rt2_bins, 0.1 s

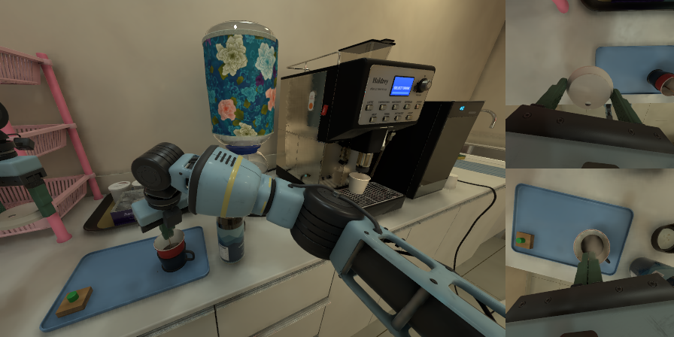R 591 80 123, 26 15 -95, 51 -86 0, 0. L 646 359 208, 0 0 -100, -17 -99 0, 81. Base. Head -17 22. Camera 208 -27 434, 89 -27 -38, -30 -96 0

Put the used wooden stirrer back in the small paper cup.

0 132 125 128 128 128 128 255 128 128 128 128 128 128 72 128 128 128 128 128
